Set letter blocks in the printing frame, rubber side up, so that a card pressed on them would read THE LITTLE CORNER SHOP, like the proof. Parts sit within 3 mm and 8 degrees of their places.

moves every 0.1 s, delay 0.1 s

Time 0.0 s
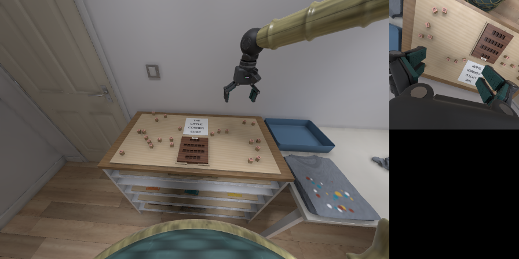C541 R555577389500600501400500499112e621483294 E500541

hold
B501500505
B503500518
R498500501 B505500535
B507500550
R496501501 B508501561
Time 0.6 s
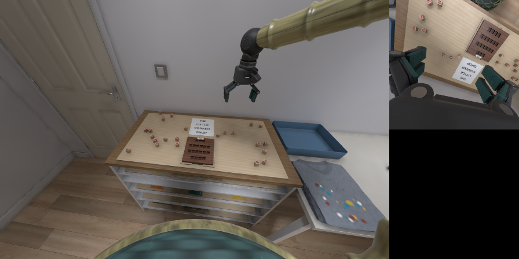C541 R555577389500600501400500499112e622483292 E499541

R497500500 B509501567
B510501567
B509501562
B508500553
R501499499 B506500538
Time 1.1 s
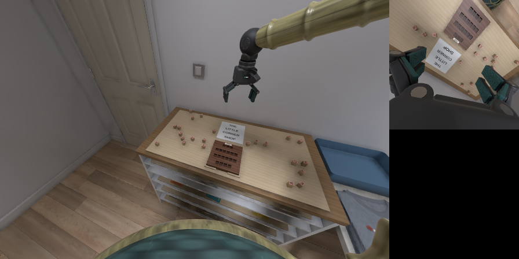C541 R555577389501600501400501499112e622483291 E500541

B503500521
R502499498
R502499498
R501500499
hold
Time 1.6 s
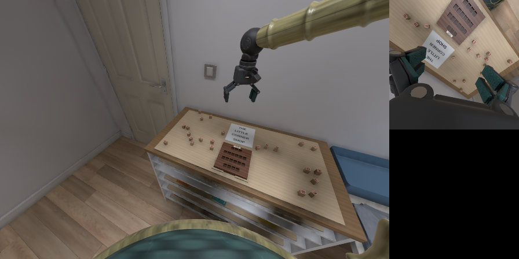C541 R555577389500600501400500499112e620483294 E499541

hold
hold
hold
E491500
E469500
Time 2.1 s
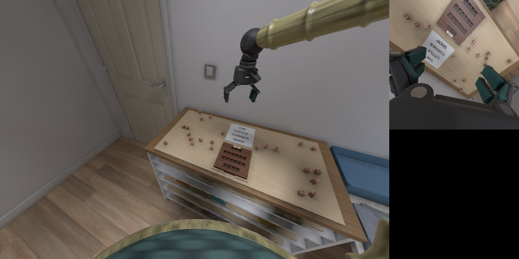C541 R555577389500600501400500498112e621483294 E499541

E441500
E422500
E424500
E448500
hold
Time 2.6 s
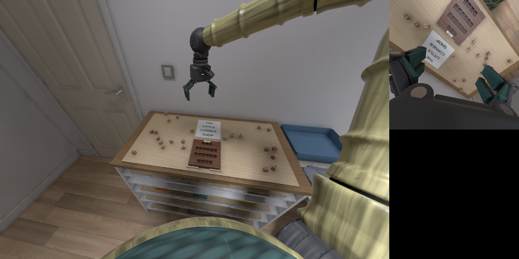C541 R502577397500600501405500468112e594483327 E481541

hold
hold
hold
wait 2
R511500499499504500460
R524500499499508500460
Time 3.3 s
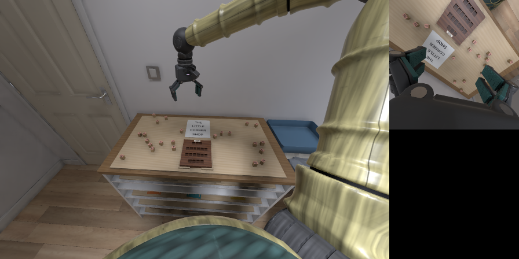C541 R492577396500600501407500462112e588483332 E478541

R538500498500512500460
R546499498500514500460e533501482
R549500497500515500460e536503481
R549500498500516499470e533502480
R543500498500514499500
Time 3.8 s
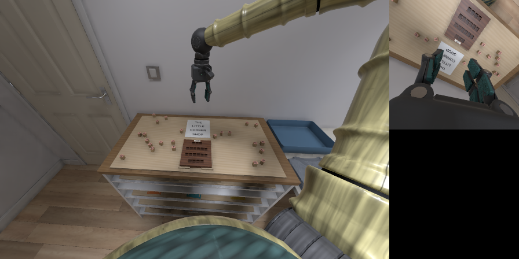C541 R512577396499600500401499483048e602483325 E478541

R535500498500512499500
R525500499499509499500
R516499499499505499500
R507500500500502499500
hold
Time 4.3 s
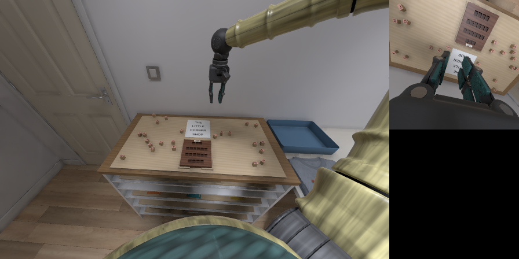C541 R529577395500600500400500502030e613484317 E478541

hold
hold
hold
R500499500
R499499500
hold
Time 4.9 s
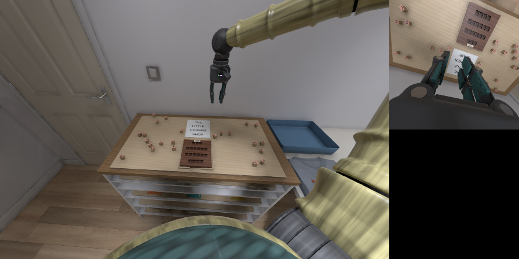C541 R530577395500600500400500503030e613483317 E478541

hold
hold
R511508499e511507500
R523518498
R537529497
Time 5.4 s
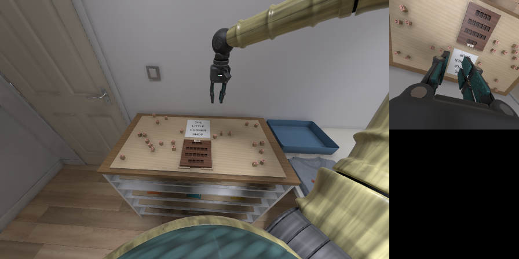C541 R531578395501600500400501503030e614484317 E478541

R545536496e534521493
R547538496e537524492
R545537496e533523492
R534528497e525518493
R522518497e525523497
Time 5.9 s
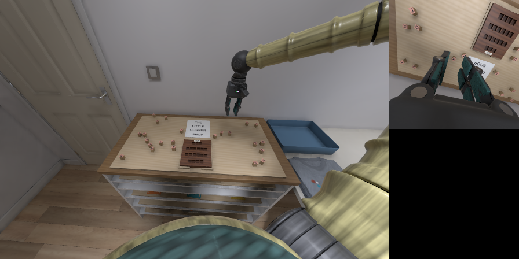C541 R554597394500600500400500503030e631495313 E478541

R516512498e534539502
R516512498e542556505
R517514499e541562505
R517514499e536562503
R518515498e534566500
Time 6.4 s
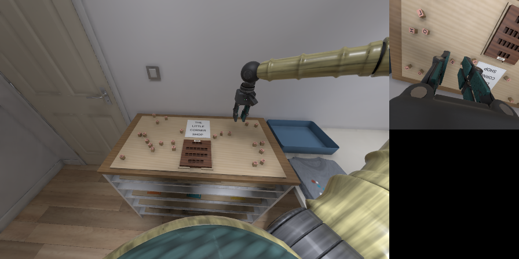C541 R564605393500600500400500503030e650519314 E478541

R519516497e531570498
R520518497500499500500e527572496
R522518498e521570495
R524520499e517572493
R525521498e513574491
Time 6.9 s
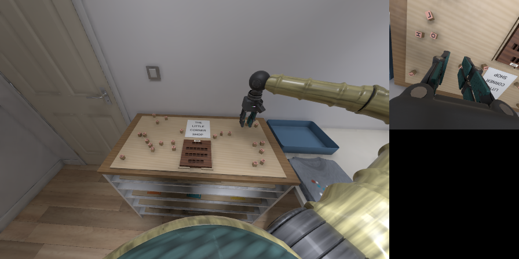C541 R576614392499600500400499502030e666557312 E478541

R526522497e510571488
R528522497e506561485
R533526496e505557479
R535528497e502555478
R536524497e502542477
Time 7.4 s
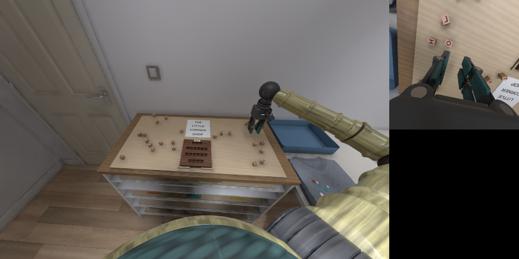C541 R591626391499600500400499502030e671594304 E478541

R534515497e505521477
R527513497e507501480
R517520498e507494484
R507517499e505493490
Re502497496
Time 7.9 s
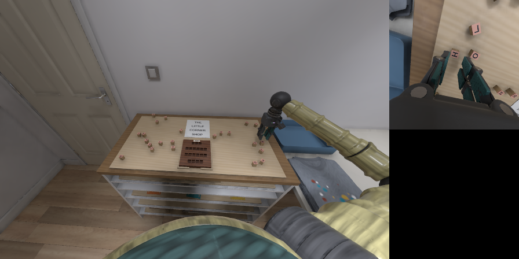C541 R606638390499600500400499502030e672605292 E478541

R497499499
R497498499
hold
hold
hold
